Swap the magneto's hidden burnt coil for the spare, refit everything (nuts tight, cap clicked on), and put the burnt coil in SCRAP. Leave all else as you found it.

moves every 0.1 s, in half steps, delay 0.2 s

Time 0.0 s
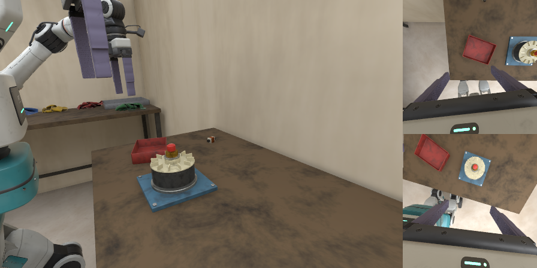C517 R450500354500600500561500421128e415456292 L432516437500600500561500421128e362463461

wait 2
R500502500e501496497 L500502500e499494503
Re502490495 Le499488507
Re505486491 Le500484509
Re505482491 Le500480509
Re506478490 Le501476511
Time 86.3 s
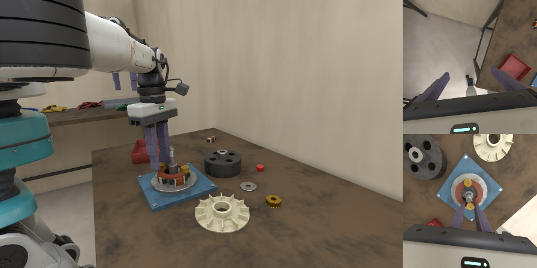C517 R471560378500600500441500419028e464489303 L413516492500600500578500438128e338448489

R500500500500516500500
R497500499500458500500e498506496 Le501500502
R497500499500412500500
R498500496500392500500
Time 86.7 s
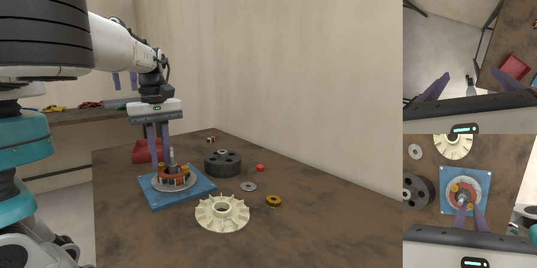C517 R471560378500600500410500455020e464489304 L413516492500600500578500438128e338448489

R498500496500390500500
R498500496500390500500
R500500496500390500500
R500500496500390500500
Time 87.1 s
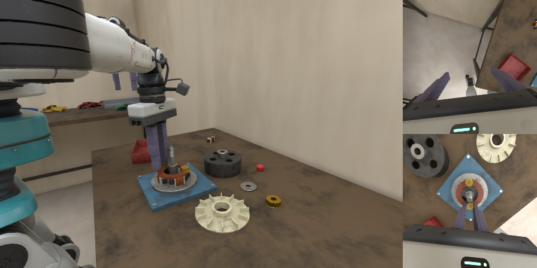C517 R471560378500600500464500407020e464489303 L413516493500600500578500438128e338448489

R501500497500398500510
R501500497500436500509
R500500500500486500500e501506497
R499500503500544500500
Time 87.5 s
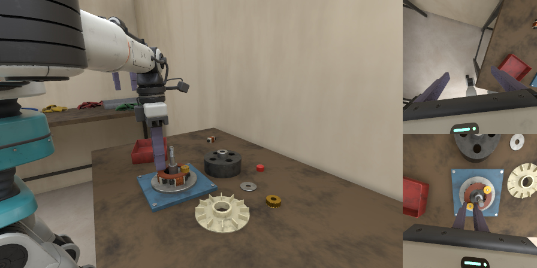C517 R471560377500600500543500410020e463489302 L413516493500600500578500438128e338448489

R499498503500588500500
R499498503500606500500
R500500504500608500500
R502502504500610500500
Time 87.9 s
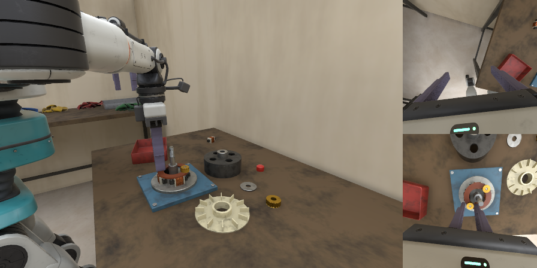C517 R471560377500600500519500402029e463490302 L413516493500600500578500438128e338449489

R504500503500610500500
R502500504500608500500
R502500504500600500471
R503500501500564500500
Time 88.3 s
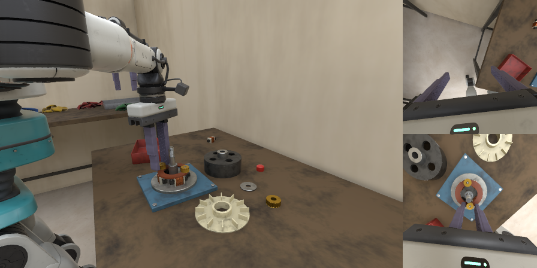C517 R471560378500600500441500419029e464489303 L413516493500600500578500438128e338449489

R500500500500516500500
R499500498502458499500
R497500499500414500500e496506496 Le501500502
R498500496500394500500
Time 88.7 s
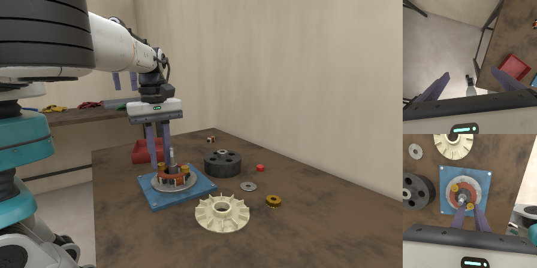C517 R471560378500600500411500455020e464489304 L413516492500600500578500438128e338449489

R498500496500390500500
R498500496500390500500
R500500496500390500500
R500500496500390500500
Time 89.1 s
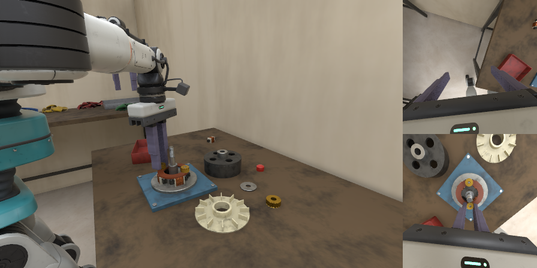C517 R471560378500600500464500407019e464490303 L413516493500600500578500438128e338449490

R501500497500398500510
R501500497500436500509
R500500500500486500500
R501500502500544500500
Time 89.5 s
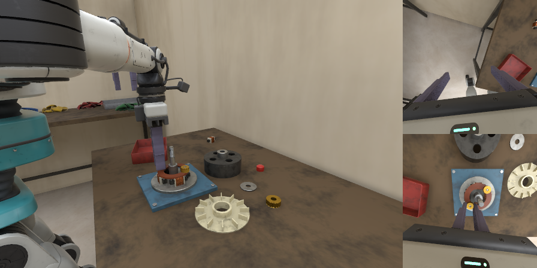C517 R471560377500600500542500409019e463489302 L413516492500600500578500438128e338449490

R499500503500588500500
R499500503500606500500e504506503
R500500504500608500500 Le501494497
R502500504500608500500e506502504
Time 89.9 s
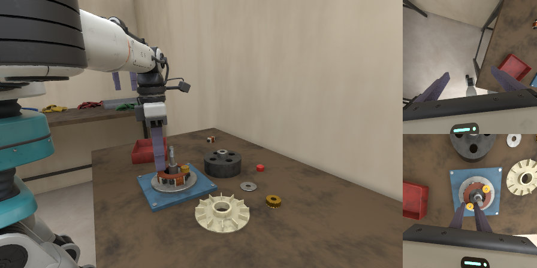C517 R471560377500600500519500402028e463489302 L413516493500600500578500438128e338449490

R502500504500610500500
R502500504500610500500
R502500504500602500472
R501500502500564500500
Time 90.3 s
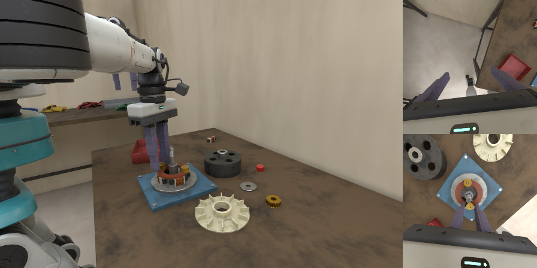C517 R471560378500600500441500419028e464490303 L413516492500600500578500438128e338448489

R502500499500524500500
hold
R500500500
hold
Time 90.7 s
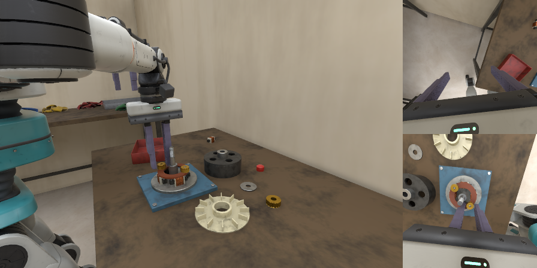C517 R471560378500600500409500458023e464489304 L413516492500600500578500438128e338448489

hold
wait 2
R499500498500452500500
R497500499500406500500
R496500497500392500500
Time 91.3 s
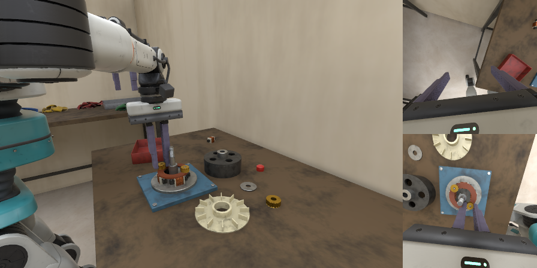C517 R471560378500600500412500453020e464489304 L413516492500600500578500438128e338448489

R498500496500390500500
R498500496500390500500e496506496 Le501500502
R500500496500390500500
R501500497500390500500
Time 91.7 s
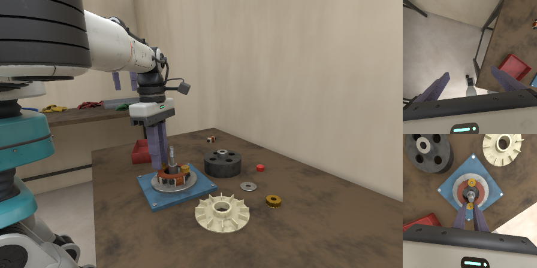C517 R471560378500600500474500403020e464489303 L413516493500600500578500438128e338448489

R501500497500398500510
R501500497500438500509
R500500500500486500500
R498500501500544500500
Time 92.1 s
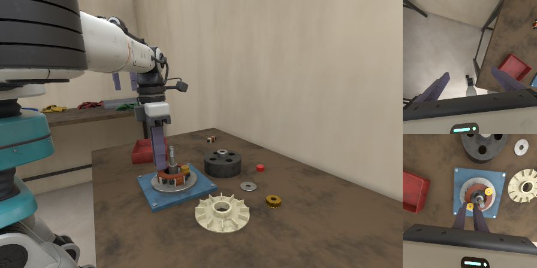C517 R471560377500600500548500412020e463489302 L413516492500600500578500438128e338448489

R499500503500588500500
R500500504500606500500
R500500504500608500500
R502500504500608500500
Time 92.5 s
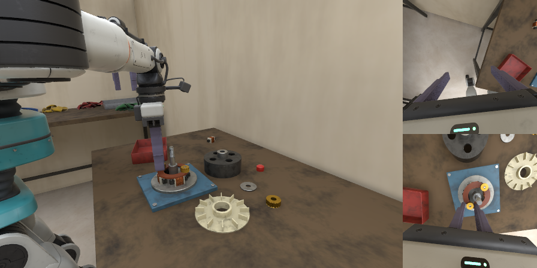C517 R471560377500600500509500400029e463489302 L413516492500600500578500438128e338448489

R502500504500610500500
R502500504500610500500e500506500 Le500498500
R503500501500602500471
R503500501502564499500
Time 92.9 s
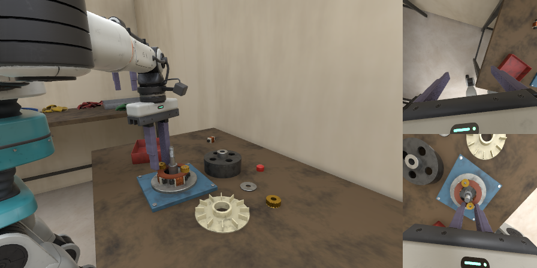C517 R471560378500600500441500419029e464489303 L413516492500600500578500438128e338448489

R500500500500516500500
R497500499500458500500
R497500499500412500500
R498500496500394500500
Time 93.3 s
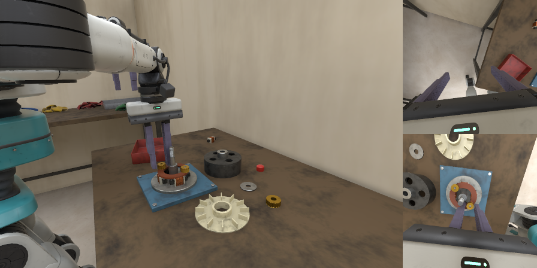C517 R471560378500600500413500451029e464490303 L413516492500600500578500438128e338448489

R498500496500390500500
R498500496500390500500
R498500496500390500500
R500500496500390500500e500504496
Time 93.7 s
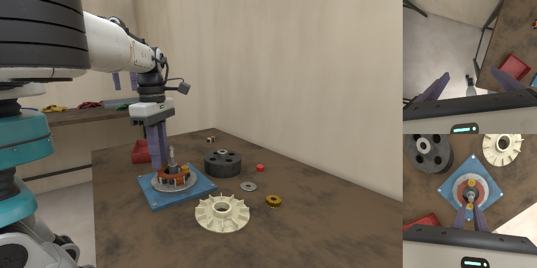C517 R471560378500600500474500404021e464489303 L413516492500600500578500438128e338448489

R501500497500398500510
R501500497500438500507
R500500500500486500500
R498500501500542500500
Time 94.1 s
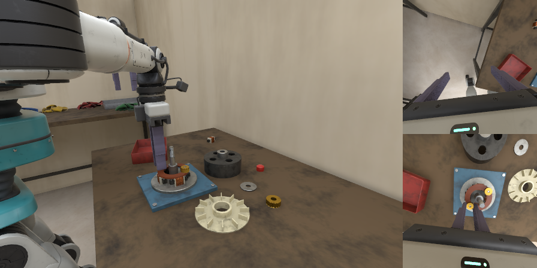C517 R471560377500600500548500412021e463490302 L413516493500600500578500438128e338448489

R499500503500588500500
R500500504500606500500
R502500504500608500500
R502500504500610500500
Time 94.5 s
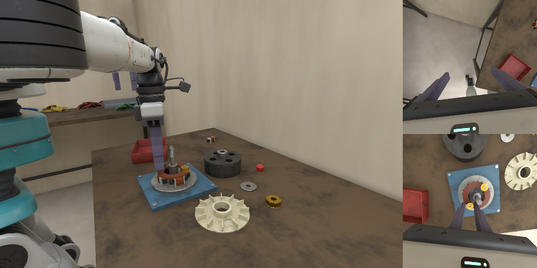C517 R471560377500600500509500400028e463489302 L413516492500600500578500438128e338448489

R502500504500610500500
R502500504500608500500
R501500502500602500472
R501500502500564500500
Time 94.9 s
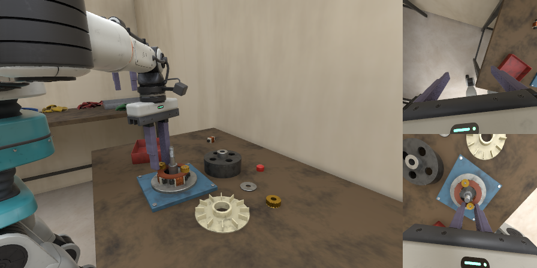C517 R471560378500600500433500426028e464489303 L413516492500600500578500438128e338448489

R501500502502516499500
R499500498502458499500e496508496 Le501500502
R498500496500412500500
R498500496500394500500
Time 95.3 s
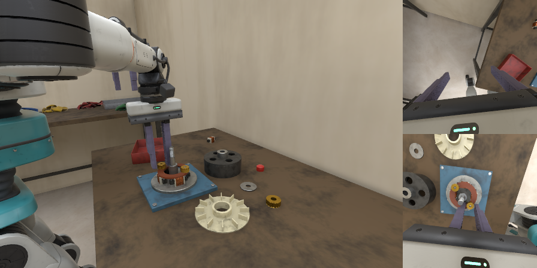C517 R471560378500600500413500451021e464489304 L413516493500600500578500438128e338448489

R498500496500390500500
R500500496500390500500
R500500496500390500500
R503500496500390500500
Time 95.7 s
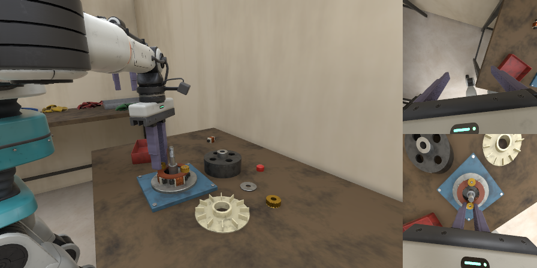C517 R471560378500600500474500404021e464490303 L413516493500600500578500438128e338448489

R503498496500398500500
R502496499499436498500
R502494499
R500496500500496500500
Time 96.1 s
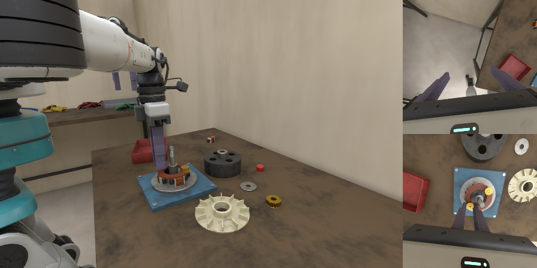C517 R471560377500600500548500412021e463489302 L413516492500600500578500438128e338448489

hold
R500500500
hold
R500496500
R500480500
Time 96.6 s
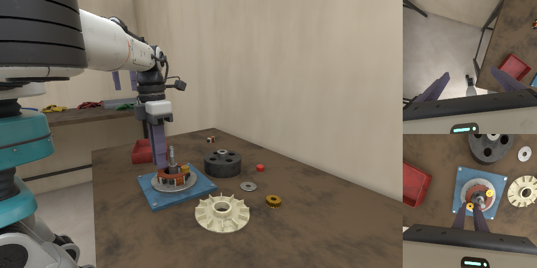C517 R471559377500600500552500414021e463489302 L413516493500600500578500438128e338448489

R500460500
R500448500
R500444500
R500442500
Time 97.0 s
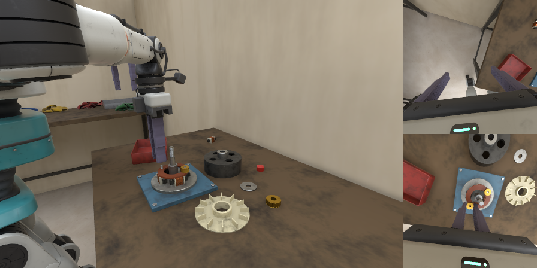C517 R471555377500600500552500414021e463489302 L413516492500600500578500438128e338448489

R504444503500498500500
R525458519500490500500
R550474538500480500500
R572494551500464500500
